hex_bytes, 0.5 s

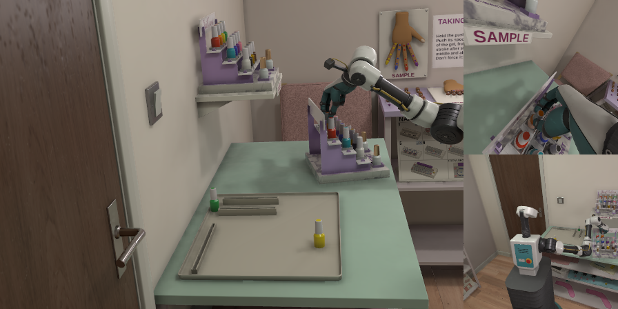R 270 497 1835, -27 96 -7, -32 -1 95, 10, tips 14 34 124, 23 59 125, 6 60 126, -10 43 56, -22 42 51. Base. Camera 691, -3 31 95, 100 8 0

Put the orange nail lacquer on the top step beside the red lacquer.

7F17FC832800800800FFF800800800800800800800800800800800800800800800800800800
